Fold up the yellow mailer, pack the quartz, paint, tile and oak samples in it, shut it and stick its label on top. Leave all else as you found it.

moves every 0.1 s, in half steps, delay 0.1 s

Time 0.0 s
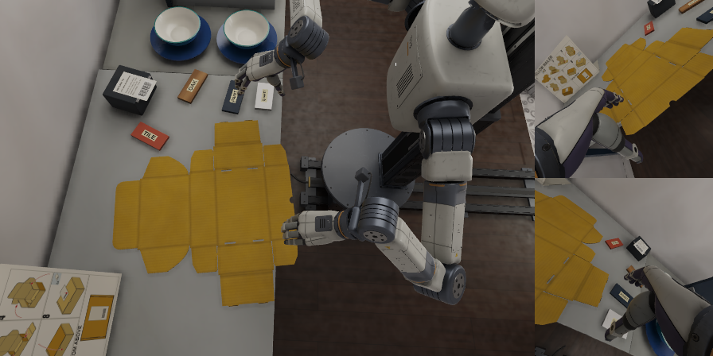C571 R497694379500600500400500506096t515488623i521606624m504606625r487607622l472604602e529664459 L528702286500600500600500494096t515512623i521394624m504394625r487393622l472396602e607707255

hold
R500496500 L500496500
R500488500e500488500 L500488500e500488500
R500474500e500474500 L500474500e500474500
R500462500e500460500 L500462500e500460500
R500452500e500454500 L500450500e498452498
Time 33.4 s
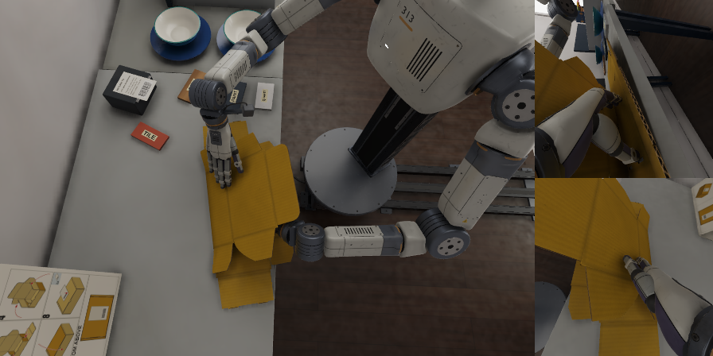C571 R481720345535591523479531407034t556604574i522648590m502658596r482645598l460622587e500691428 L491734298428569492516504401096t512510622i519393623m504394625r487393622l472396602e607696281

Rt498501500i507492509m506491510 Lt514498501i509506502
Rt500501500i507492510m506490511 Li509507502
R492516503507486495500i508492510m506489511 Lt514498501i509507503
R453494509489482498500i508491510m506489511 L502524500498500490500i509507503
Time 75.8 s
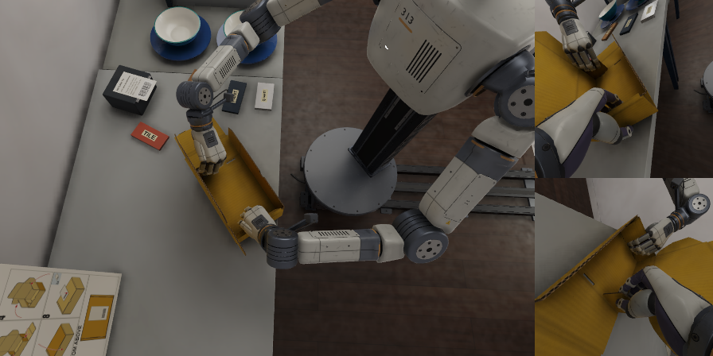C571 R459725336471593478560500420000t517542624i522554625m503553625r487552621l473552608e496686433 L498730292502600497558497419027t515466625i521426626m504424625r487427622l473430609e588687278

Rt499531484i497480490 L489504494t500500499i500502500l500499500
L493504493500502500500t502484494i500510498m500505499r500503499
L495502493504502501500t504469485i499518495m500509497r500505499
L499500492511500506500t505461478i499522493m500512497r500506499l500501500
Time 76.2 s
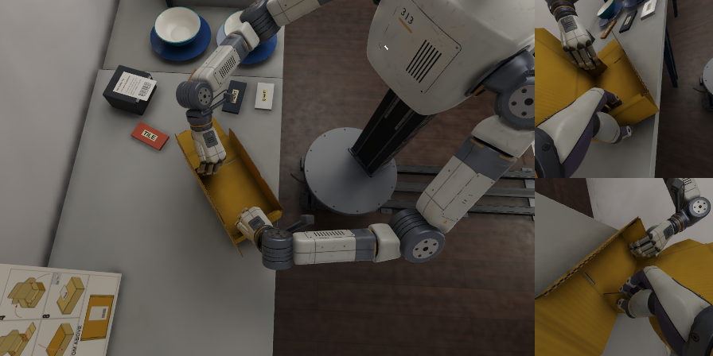C571 R459725336471593478560500420000t516542624i522554625m503553625r487552621l473552608e496686433 L496731291502600496557495418023t515464624i521428626m504425625r487427622l473429609e586686279

L503498491518500511500t504468482m500508498r500505499l500502500
Rt499530484m502491495r501497499 L506496491521500515500t503475485i499519494m500506499r501505499
L506496487521498515500l500502500
L504494487519498515500t504473484m500505498
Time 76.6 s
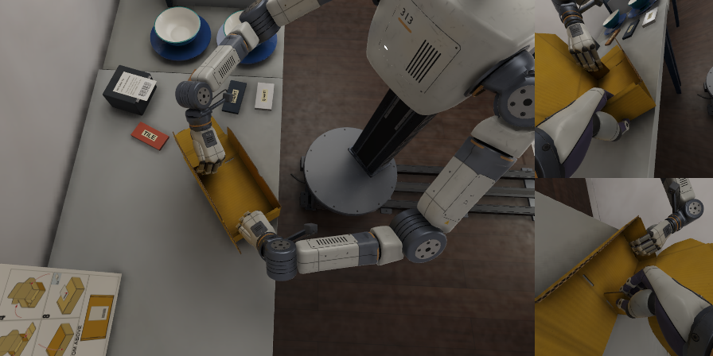C571 R459725336471593478560500420000t516542624i521554625m504552625r487551621l473552608e496686433 L497731290497600505556506417004t516453621i520435624m504433623r488432621l473430609e588687278

L502494487517496513500t504472483
Rm499490495r501494497 L501492492514494510500t504471483m500503499
Lm500502499
Li501515494r499502500
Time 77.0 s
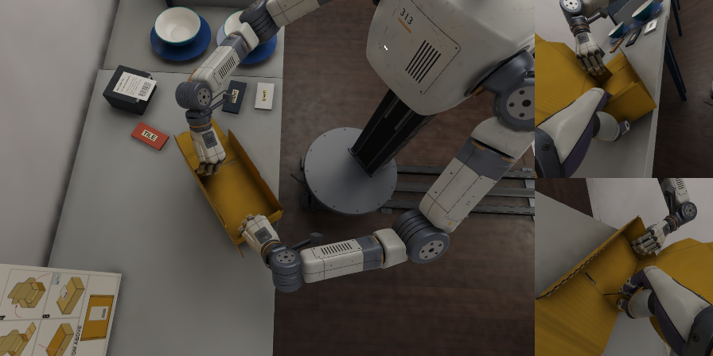C571 R459725335471593478560500420000t516541624i522553625m506553625r487553622l473553609e496686433 L498731289492599513554515417004t516455622i520437624m504435623r488434620l472428609e590689279

hold
Lt503470482
L497498496505494503500r500503500
L497506496498494500500
L496514499493494497500t502471483
L496520503491494494500m500503499r500501500
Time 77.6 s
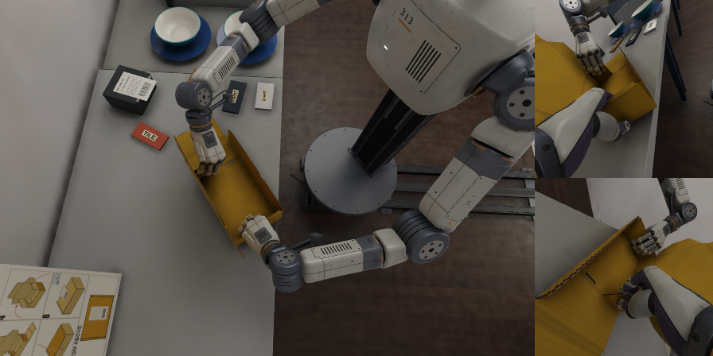C571 R459725335471593478560500420000t515541624i522553625m505553625r487553622l473553609e496686433 L497731289493599511554513417004t517455622i522437624m504435623r487435621l473429609e590688278

L496526503490496492500
Rt500530485r501493496l502499500 L496528503492496491500r500502499l501503500
L496528503t504470481r501503499l500502500
L498528502499498494500r501505499l500502500
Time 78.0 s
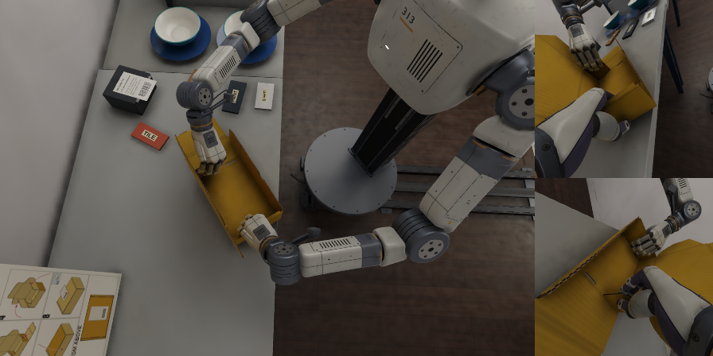C571 R459725335470593478560500420000t515541624i522553625m505553625r488552621l473553609e496686433 L497732289496600504556505417003t517454621i522436624m504434623r487433622l473431609e589688278

L498528502
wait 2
L499530504
L499534504499498496500
L499538504
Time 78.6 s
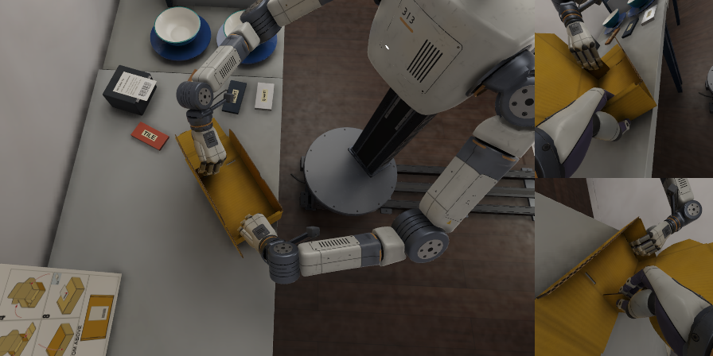C571 R459725336470593478560500420000t515541624i522553625m505553625r487552621l474553609e496686433 L497732289496600503556505417003t517453621i522436624m504434623r488434622l473432609e588687278

Rl499499499 L499540504
L499542504
hold
hold
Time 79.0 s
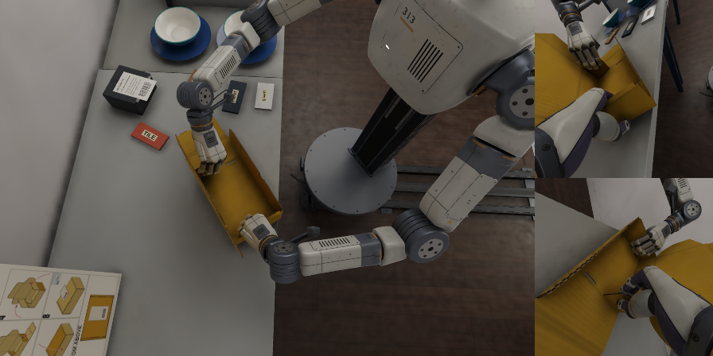C571 R459725336470593478560500420000t515541624i522553625m505553625r487552621l473552608e496686433 L497732289496600503556505417003t517453621i522436624m504434623r488434622l473432609e589688279

hold
hold
L496530501503500495500t502484493i499508498m500502500r500502499l500501500
L492522499t500499500i500501500m500501500r500501500l501500500
L487512496504502497500t500502500i500498500m500498500r500498500l500498500
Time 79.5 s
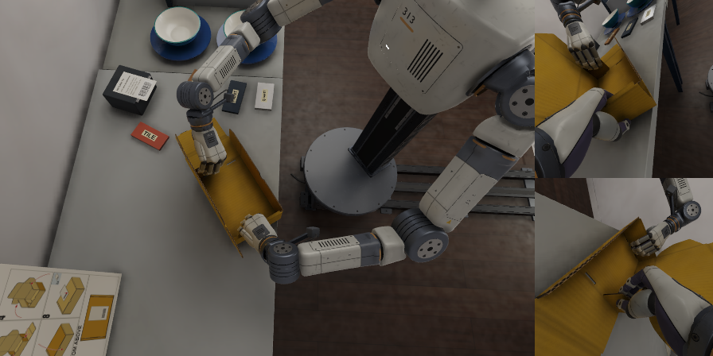C571 R459725336471593478560500420000t515541624i522553625m505553625r487552621l473552608e496686433 L497733289496600503555505417004t517454621i522436624m504434623r488434621l473432609e588688279

L487500494504502499500t500503499i500495500m500496500r500495500l500495500
L489482494i500495501r500496500
L491462497502500500500m500501500r500499500
L494446501i500502500m500505500l499500500
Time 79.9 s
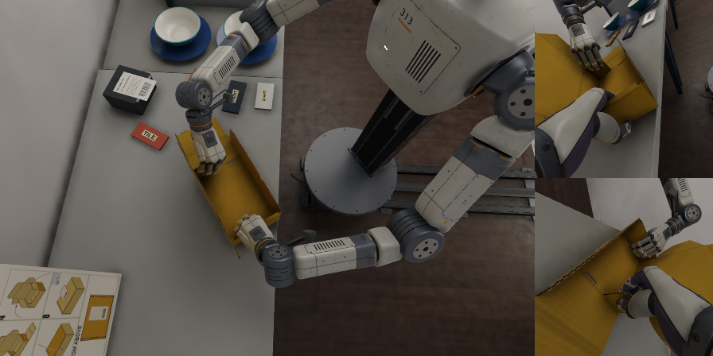C571 R459725336471593478560500420000t516541624i522553625m505553625r487552621l473552608e496686433 L495731288496600505554507416012t517459621i522432624m504431623r488430622l473428609e586687279

Ri498481491m500491496l499501501 L495444505t500499500i500505500l500502500
L496462503l500502500
hold
L498500500
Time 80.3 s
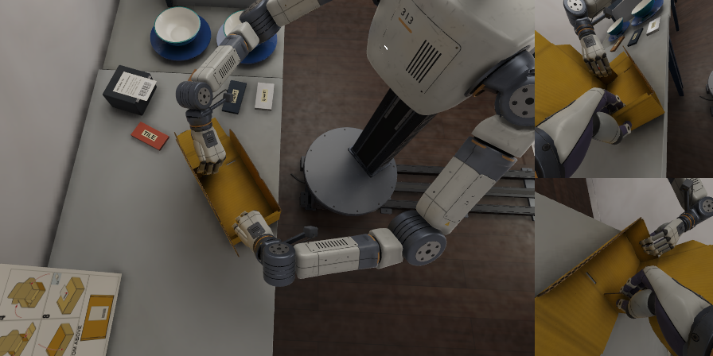C571 R459725336471593478560500420000t515541624i520554625m504552625r488551620l473553609e496686433 L494722288496600505554507416009t517459622i522436624m504435623r488431622l473429609e585684277

Ri499481490l500499500 Lt500498499
Lt500497499m500501499
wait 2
L496502501
Lt500497499m500501500
Lt500496499
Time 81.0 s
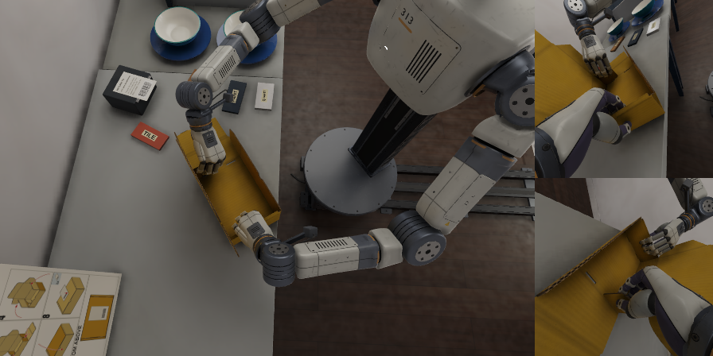C571 R459725336471593478560500420000t516541624i523553625m504552625r488551620l473552609e496686433 L494722288496600506554507416008t517459622i522436624m504436622r488431622l473429609e585684277

hold
hold
hold
Lt500495498
hold
hold
hold
Lt500495498
hold
hold
Rt500529486i497480490r501494497l500499500 Lt500494498
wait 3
Ri500481491r501494497l500499500 Lt500495497i500501499
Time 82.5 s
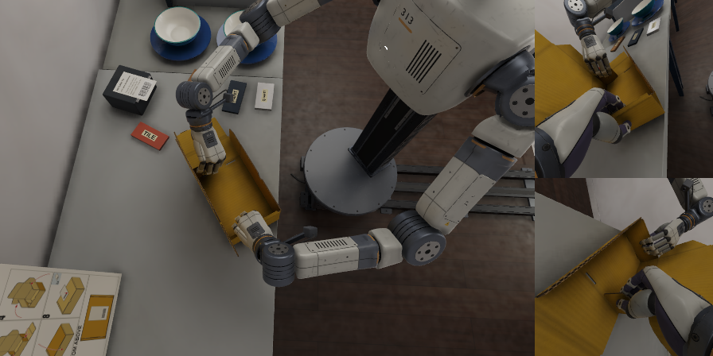C571 R459725336471593478560500420000t515541624i520553625m504552625r488550620l473551609e496686433 L494722288496600506554507416007t517458621i522436624m504436623r488431622l473429609e585684277

hold
hold
Lt500493498i500502500m500502500r500502500l500501500
L496502499500502500500t499513502i499491501m500491501r500493500l500493500
L492504499t498520503i499487501m500488502r500493500l499493500
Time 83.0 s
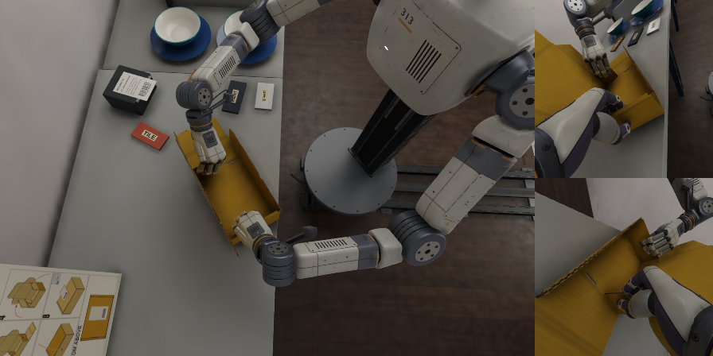C571 R459725336471593478560500420000t515541624i519554625m504552625r487550620l473550609e496686433 L494722288496600506554507416007t516458621i522437624m504436623r488431622l473429609e585684277

L490506500500504500500t498523503
L491502497t499514501i499494500m500494501
L493480495t500506501i500499501m500497501
L497458494500502500500i500501501
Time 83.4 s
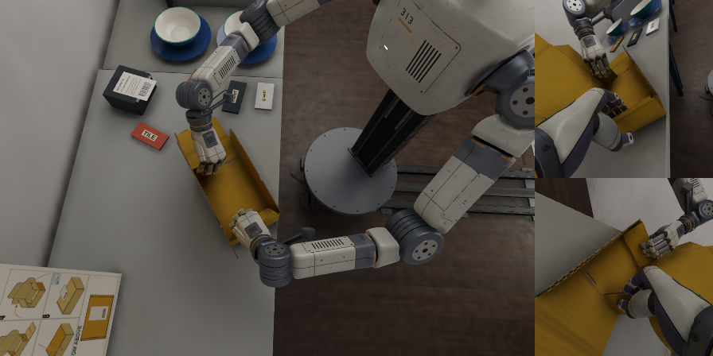C571 R459725336471593478560500420000t515541624i519554625m504552625r487551620l473550609e496686433 L493722288496600506552507415042t514480624i521424625m504423625r488424622l472423609e583683277

L504444491500500500500m500501500
L516444489500498498500m500503500
L530460484500494498500
L536480483502492498500e543502478
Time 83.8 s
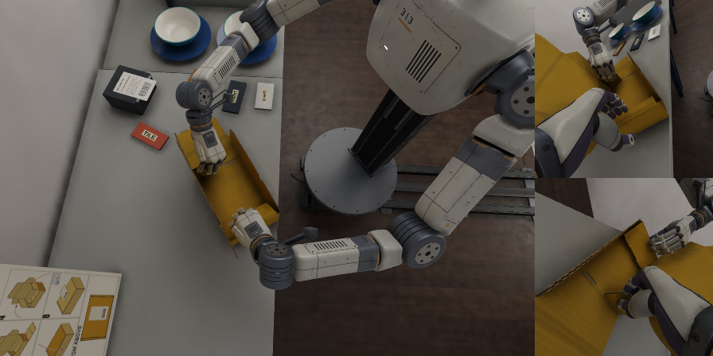C571 R459725336471593478560500420000t515541624i519554625m504552625r487550620l473550609e496686433 L494713287496600506552507415043t515482625i521424626m504423625r488424622l472423609e584681275

L528496489502492500500
hold
L500502500
hold
